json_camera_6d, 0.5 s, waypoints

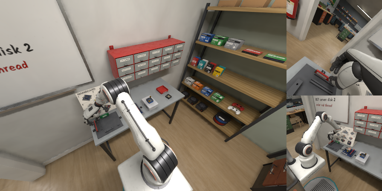R -457 248 884, -11 74 66, -84 29 -46, 17, tips 22 47 177, 33 86 178, 9 86 178, -14 57 94, -30 55 84. Base. Camera 880, 0 -72 -70
{"arm": {"position": [-0.457, 0.248, 0.884], "rotation": [0.536, 0.603, -0.591, -0.837, 0.290, -0.464], "gripper": 0.017, "thumb": [0.022, 0.047, 0.177], "index": [0.033, 0.086, 0.178], "middle": [0.009, 0.086, 0.178], "ring": [-0.014, 0.057, 0.094], "little": [-0.030, 0.055, 0.084]}, "base": [0.000, 0.000, 0.000]}

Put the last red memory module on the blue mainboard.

{"arm": {"position": [-0.459, 0.280, 0.915], "rotation": [0.537, 0.599, -0.595, -0.838, 0.295, -0.459], "gripper": 0.017, "thumb": [0.022, 0.046, 0.177], "index": [0.033, 0.086, 0.178], "middle": [0.009, 0.086, 0.178], "ring": [-0.014, 0.057, 0.093], "little": [-0.030, 0.055, 0.084]}, "base": [0.000, 0.000, 0.000]}
